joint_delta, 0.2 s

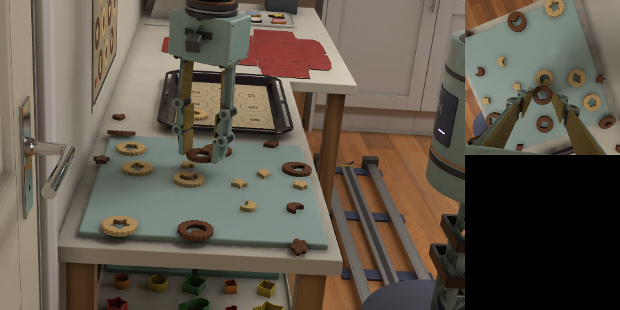R joints -27 45 111 2 24 -36, 678 338 869, 0 2 -100, 88 -48 0, 55. Torso joints 160. Camera 685 1638 1399, -4 -92 -39, -100 2 7

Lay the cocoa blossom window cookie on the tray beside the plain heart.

R531487539478479485498
